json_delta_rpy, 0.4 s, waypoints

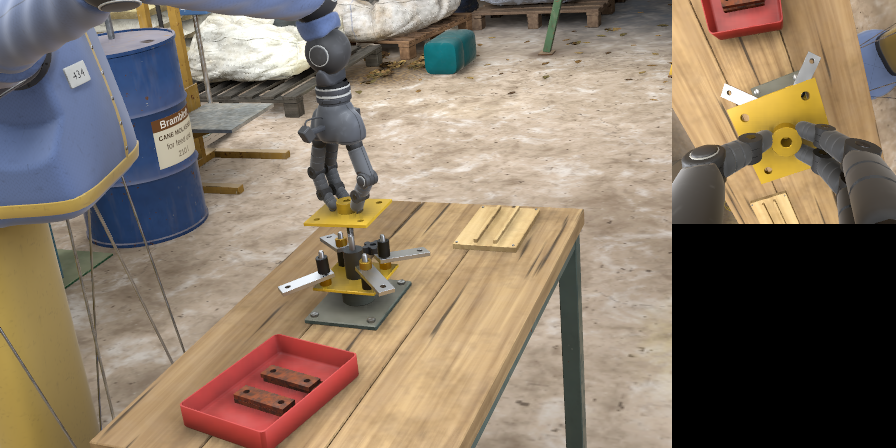R 681 -223 209, 0 -1 -100, -77 64 -1, 25, tips 0 -24 176, 15 23 178, -15 24 177. Base. Camera 976 -1810 816, -18 91 -37, 98 15 -12

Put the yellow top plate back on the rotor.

{"arm": {"position": {"x": -0.2, "y": -0.4, "z": -9.8}, "rotation": {"roll": 0.2, "pitch": 0.3, "yaw": -0.4}, "grip": 0.07, "thumb": {"thumb_x": 0.0, "thumb_y": 18.6, "thumb_z": -7.2}, "index": {"index_x": 0.0, "index_y": -15.7, "index_z": -5.4}, "middle": {"middle_x": 0.0, "middle_y": -13.9, "middle_z": -4.4}}, "base": {"forward": 0.0, "left": 0.1, "turn_left": 0.0}}
